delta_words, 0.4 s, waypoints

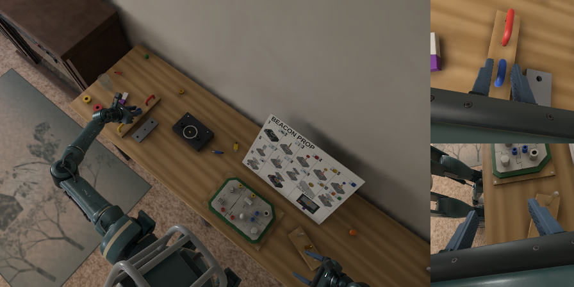R 297 1159 29, -58 71 41, 57 -1 82, 76. L -385 1272 712, 46 71 54, 78 -2 -63, 28. Base. Camera 1324, -1 92 39, 100 1 0

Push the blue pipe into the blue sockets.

R right 0 tipaway 0 L down 4 away 1 tipaway 0 close 28
